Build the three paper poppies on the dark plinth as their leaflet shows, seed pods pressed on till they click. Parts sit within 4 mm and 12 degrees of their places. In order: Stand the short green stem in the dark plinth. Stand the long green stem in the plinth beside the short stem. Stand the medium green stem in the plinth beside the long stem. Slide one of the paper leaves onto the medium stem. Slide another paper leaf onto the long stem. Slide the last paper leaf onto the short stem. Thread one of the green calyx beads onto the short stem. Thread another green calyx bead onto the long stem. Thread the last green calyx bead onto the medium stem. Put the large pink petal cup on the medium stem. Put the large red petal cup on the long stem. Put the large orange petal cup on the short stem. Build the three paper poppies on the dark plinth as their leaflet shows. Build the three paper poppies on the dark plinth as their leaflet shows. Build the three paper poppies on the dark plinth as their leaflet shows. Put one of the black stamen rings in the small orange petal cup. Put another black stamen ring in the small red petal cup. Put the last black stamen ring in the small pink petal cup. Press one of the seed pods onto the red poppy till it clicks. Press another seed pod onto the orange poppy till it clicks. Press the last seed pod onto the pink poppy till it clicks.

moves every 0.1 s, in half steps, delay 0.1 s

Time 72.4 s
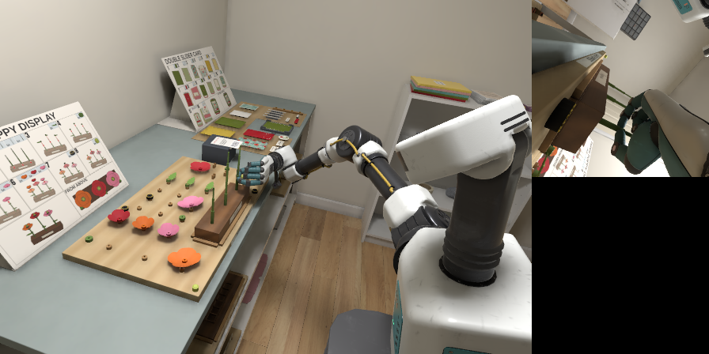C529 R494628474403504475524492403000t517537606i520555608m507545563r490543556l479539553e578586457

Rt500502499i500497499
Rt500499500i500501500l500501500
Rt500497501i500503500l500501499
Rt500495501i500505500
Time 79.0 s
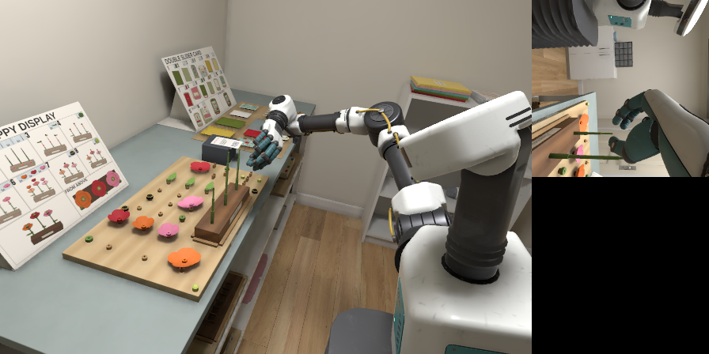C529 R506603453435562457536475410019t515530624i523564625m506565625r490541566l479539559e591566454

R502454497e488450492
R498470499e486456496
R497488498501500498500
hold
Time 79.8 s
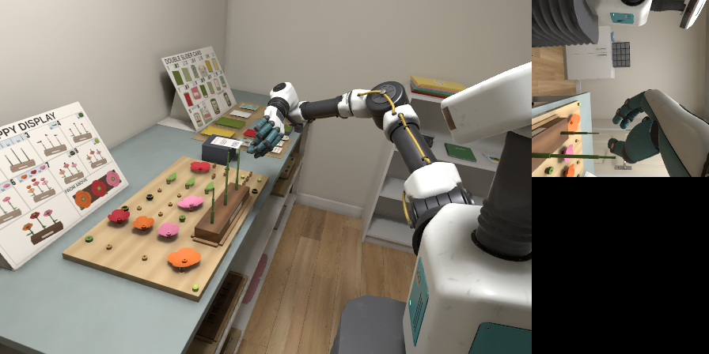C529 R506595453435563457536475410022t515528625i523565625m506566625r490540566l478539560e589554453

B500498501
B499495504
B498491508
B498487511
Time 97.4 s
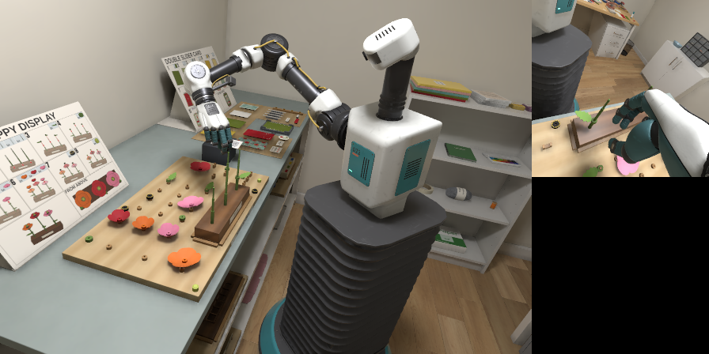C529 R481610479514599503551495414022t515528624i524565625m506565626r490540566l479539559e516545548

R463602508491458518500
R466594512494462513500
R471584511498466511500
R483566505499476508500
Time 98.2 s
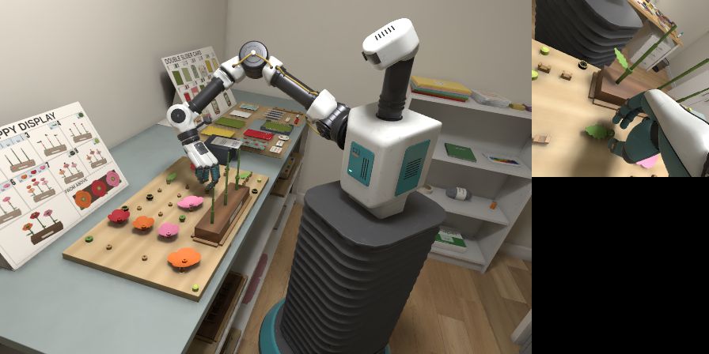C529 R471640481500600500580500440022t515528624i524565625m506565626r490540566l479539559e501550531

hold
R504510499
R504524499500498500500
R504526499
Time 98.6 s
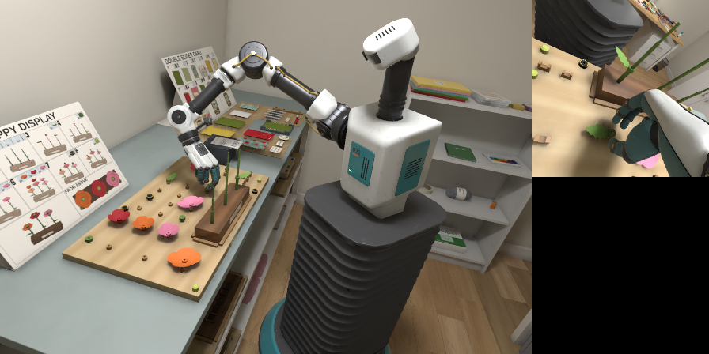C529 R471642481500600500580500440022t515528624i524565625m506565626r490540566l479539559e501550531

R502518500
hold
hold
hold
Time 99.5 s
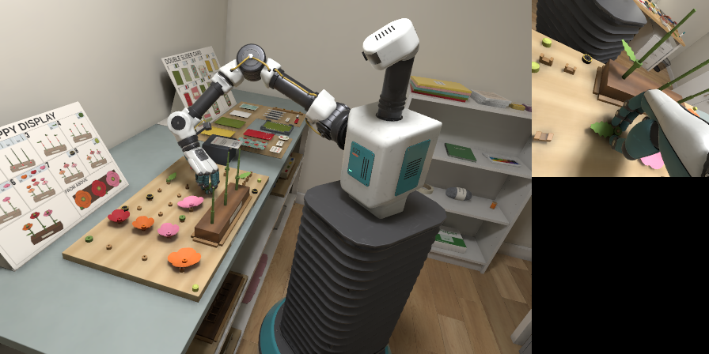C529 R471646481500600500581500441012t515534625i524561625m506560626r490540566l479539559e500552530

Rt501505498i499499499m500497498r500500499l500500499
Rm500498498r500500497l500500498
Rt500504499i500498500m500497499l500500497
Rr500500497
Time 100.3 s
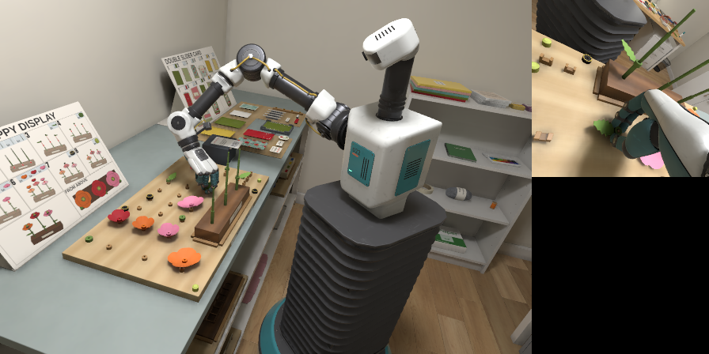C529 R471646481500600500581500441007t515536624i523558625m506558625r490541561l478540555e500552530

R504472497500502500500
R503442495500506500500
R507414484502520498500
R514400473503536495500
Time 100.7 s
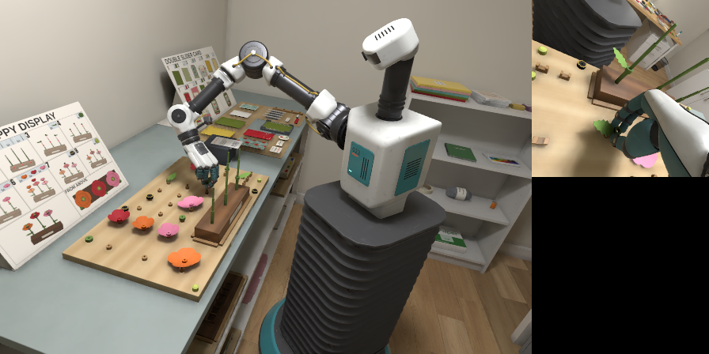C529 R471638480500600500579500438007t515536624i523559625m506558625r490541561l478540555e501550532

R519388460505546495500
R522378452505550495500
R525376445505552495500
R529378442505554495500t500504499i500498499l500500499
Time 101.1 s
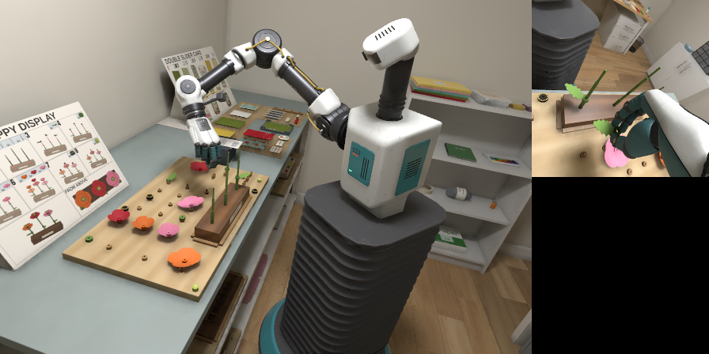C529 R475615472504600503554500416007t515536624i523559625m506558625r490541561l478540555e510541537

R534382437505556495500i500497499r500500499
R537390433505558495500t501505499
R542416428506558497500r500501499l501500499
R547448429506554497500m500497499
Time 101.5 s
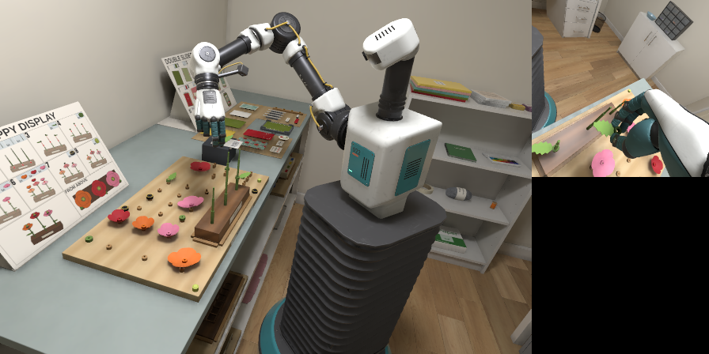C529 R481591458509599505516503401006t515537624i524558625m506558625r490541560l478540554e521527536

R535480447504540497500
R521498470502526498500
R508504488500514500500
Rt500503499m500499500
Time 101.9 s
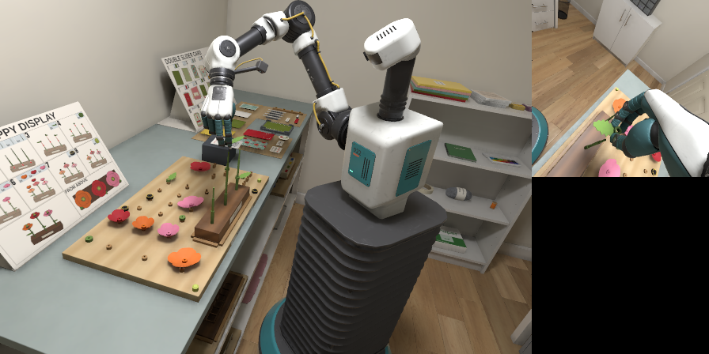C529 R488588449512599505491506401006t515537624i524558625m506557625r490542560l479540554e529518530

R504498499
Rl500500501
R504500499498498502500i499498500m500498499r500500501
R510514512492496514500
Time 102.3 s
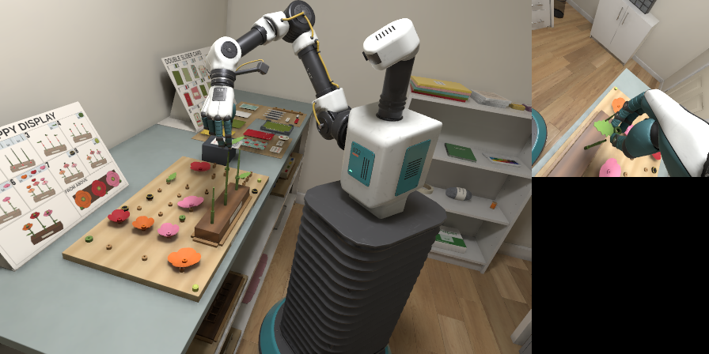C529 R488588449511599505489506401007t515536624i524558625m506558626r490542560l479540554e530518530

R517528526486496525500
R516528522489496518500
R508524509495498507500
R503528495500500502500
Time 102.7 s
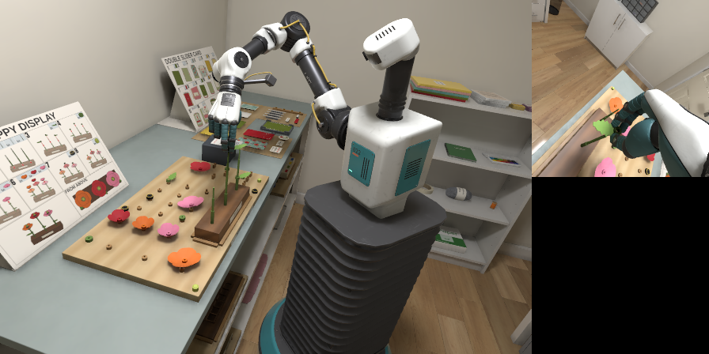C529 R489594453500600497492497400007t515536624i523558626m506558626r490542561l479540555e529526542

R503532493
R504532497
R502528500
R502518502
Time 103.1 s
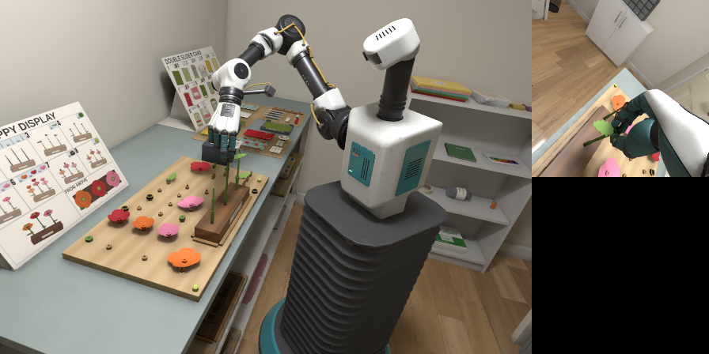C529 R489601452499600498492498400007t515536624i523558626m506558626r490542561l479540555e526529543

R502508500
R504502497
R504502497
hold
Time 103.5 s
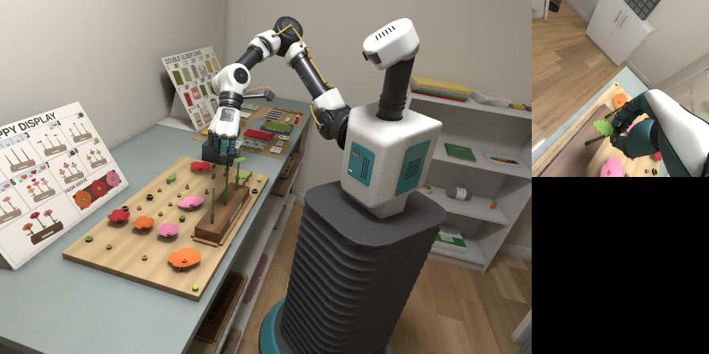C529 R489603452499600498492498400007t515536624i523558626m506558626r490542561l479540555e524530543

R502502500
hold
hold
hold
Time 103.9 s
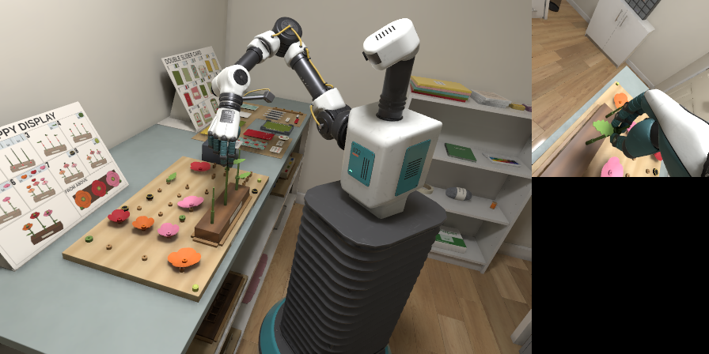C529 R489604453499600498492498400007t515536624i523558626m506558626r490542561l479540555e524531543

R502502498500500488500
R498508498498500478500
R496512499497500472500
R496510501497498472500
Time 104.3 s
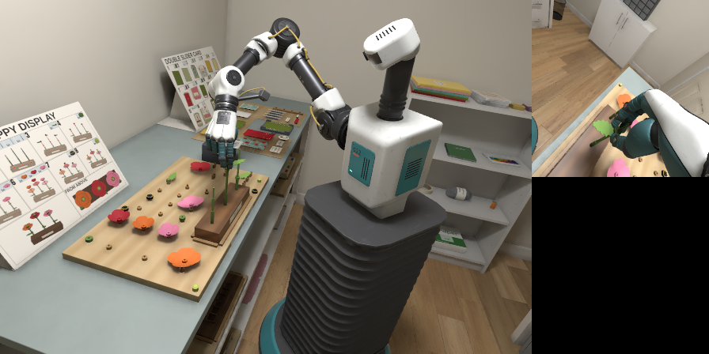C529 R489606452509600497491498400007t515536624i523558626m506558626r490542561l479540555e522532542

R498510500499498470500
R500516498499500472500
R500540498499500484500
R502566500
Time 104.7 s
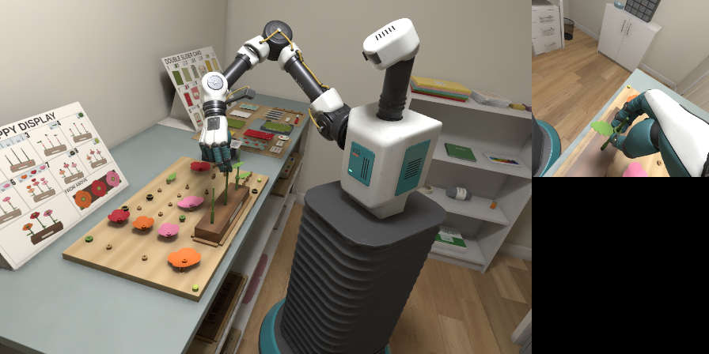C529 R489609452529596496492498400007t515536624i523558626m506558625r490542561l479540555e517534539

R504580499
R504576499
R502554498
R502528500
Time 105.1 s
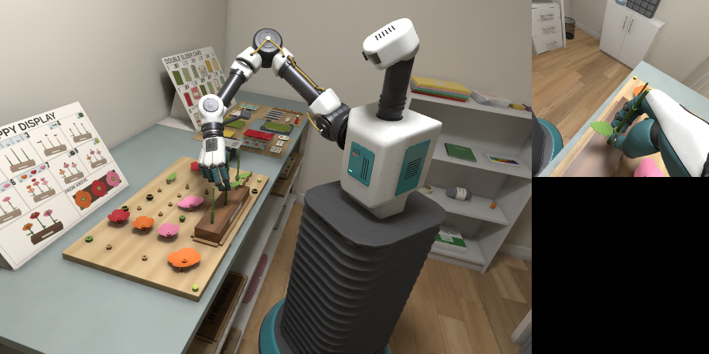C529 R489625452530595496492498400007t515536624i523558626m506557625r490542561l479540555e510540537

R504510499
hold
hold
hold
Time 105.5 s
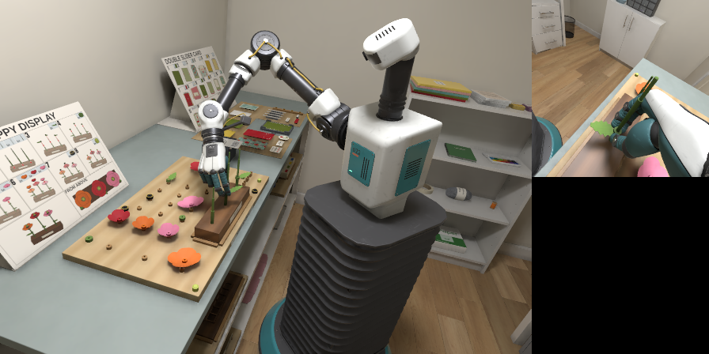C529 R489628452530595496492498400007t515536624i523558626m506557625r490542561l479540555e509542536

Rt500502500i500499500m500499500
Rt499500500i500499500m500499500
Rt500498500i500502500m500502500
Rt500496500i500505500m500505500
Rt500494500i500507500m500507500r500500501l500500501
Ri500505500r500499503l500499502
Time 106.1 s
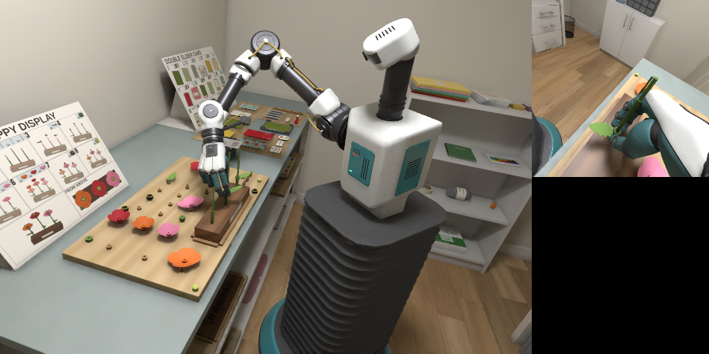C529 R489628452530595496492498400011t515534625i523560626m506560625r490542561l479540555e509542536

Ri500502500r500498503l500498503
Rr500499503
Rl500500502
Rr500500502
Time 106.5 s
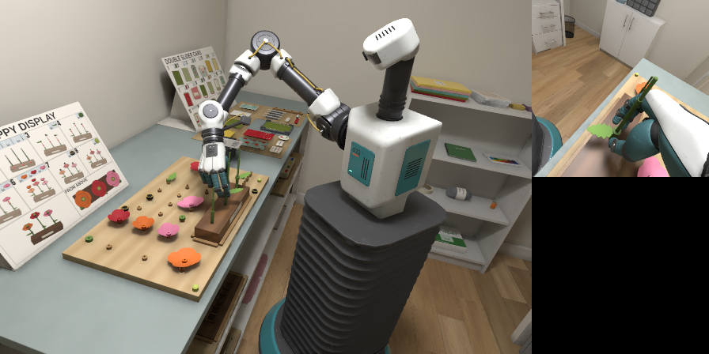C529 R489628452530595496492498400021t515529625i523565626m506565626r490540564l478539558e509542536

R502494498l501500501
R502488498
R502466500
R504436499
R504416499
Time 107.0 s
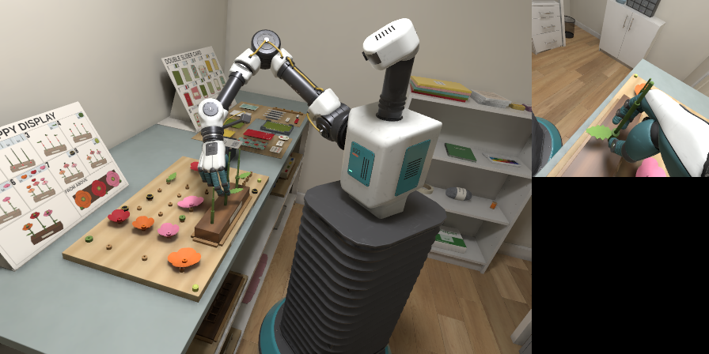C529 R489625452530595496492498400021t515529625i523565626m506565626r491540566l479539559e510541537

R504410499
R502408500
R502410500
R502410500500500498500
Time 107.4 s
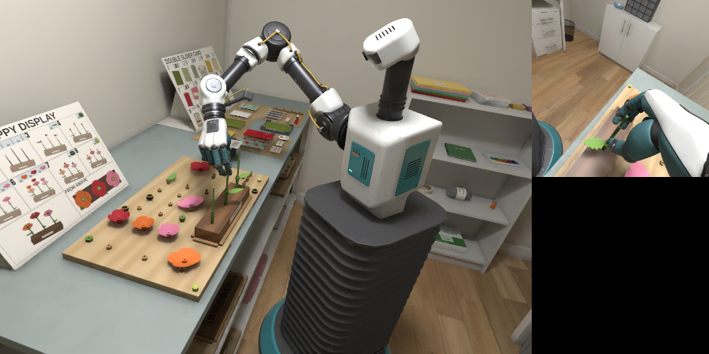C529 R489608452529596496492498400021t515529625i523565626m506565626r491540566l479539559e516534538

R504410499
R504428499
R504462499
hold
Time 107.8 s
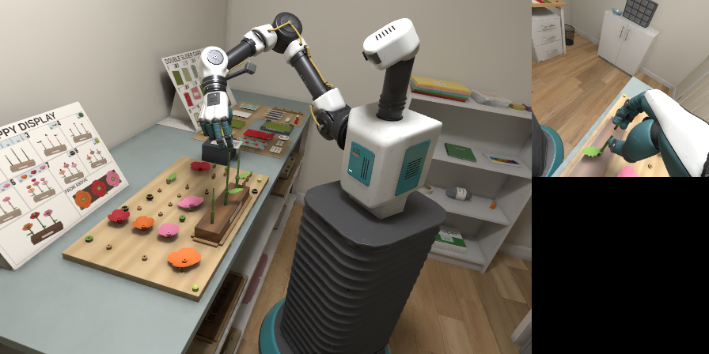C529 R489590453530595496492498400021t515529625i523565626m506565626r491540566l479539559e523527537

hold
hold
hold
R497494507499484508500t500499500i500501500
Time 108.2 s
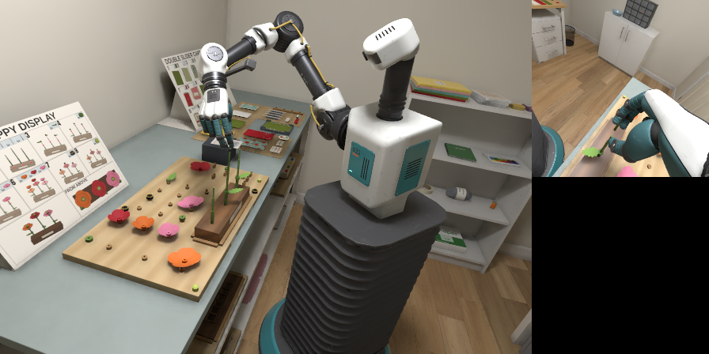C529 R489589453530595496492498400021t515529625i523565626m506565626r491540566l479539559e523526537

R491494516496466515500
R486496525495450519500
R483500529496442521500
R483504531496438523500
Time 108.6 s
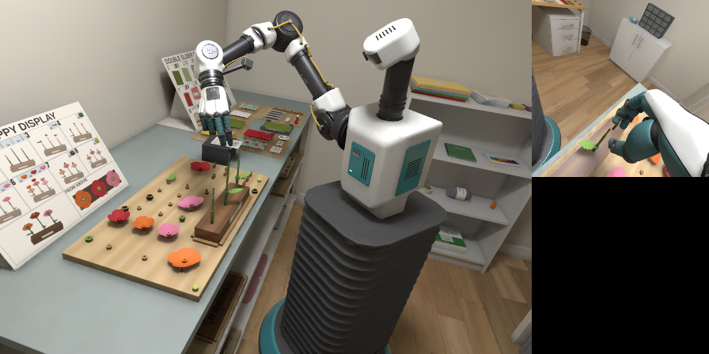C529 R486589456522597499513496401022t515528625i523566626m506565626r491540566l479539559e522526535

R485510531498438523500
R487514531498438521500
R487516531498436521500
R485518531498436521500
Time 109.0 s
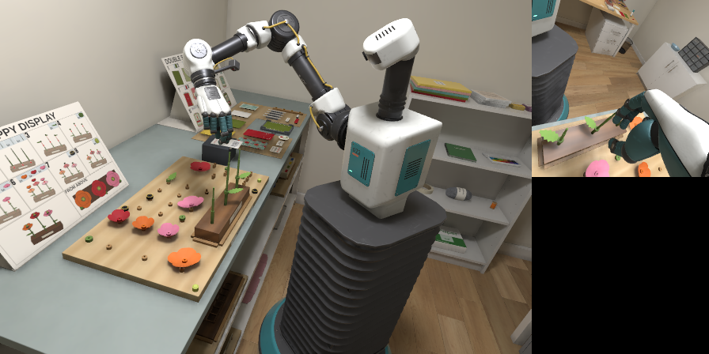C529 R482592463506600503555499417022t515528625i523566626m506565626r491540566l479539559e519526531

R485522531498438521500
R485522531497436519500
R485524531497436519500
R485524529499436518500
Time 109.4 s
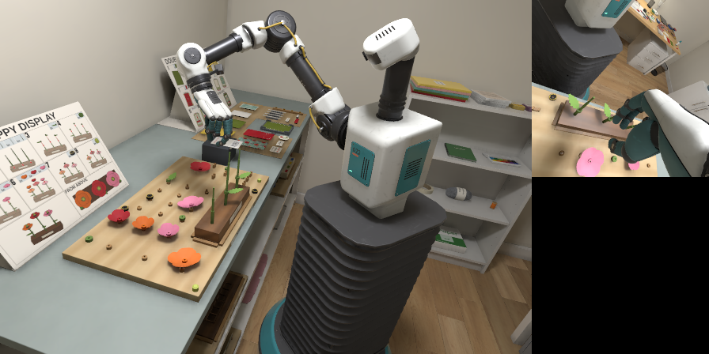C529 R478597469490600499586508450022t515528625i523566626m506565626r491540566l479539559e517526527

R483524529499436516500
R483524529499436516500
R482526527499436516500
R480526528501436516500
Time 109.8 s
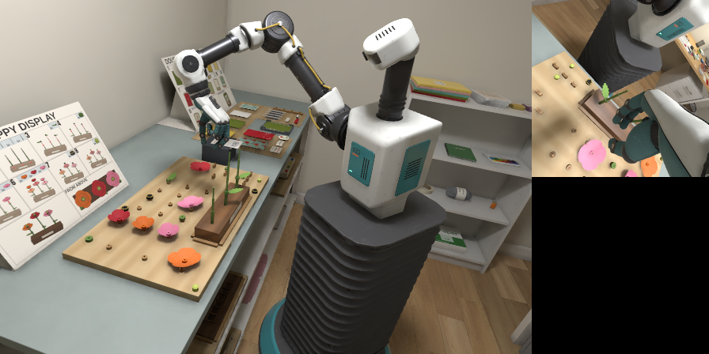C529 R473602475480598491598519493022t515528625i523566626m506565626r491540566l479539559e515526524

R480526526500436514500
R478524526500436514500
R478524524500436514500
R477524522502436514500
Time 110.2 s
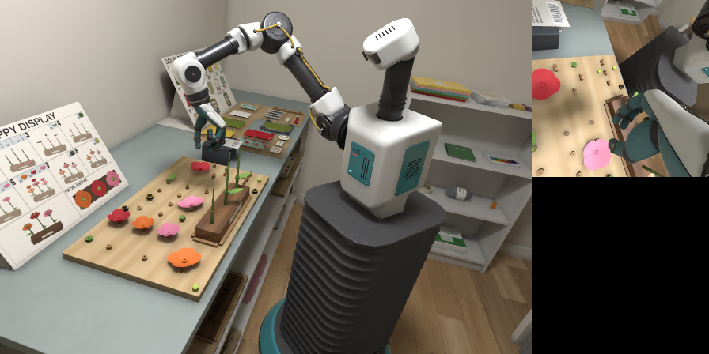C529 R468608481477595480588529537022t515528625i523566626m506565626r491540566l479539559e514527523

R475524521504434513500
R474522517506434511500
R474522515506436511500
R474522513506436511500
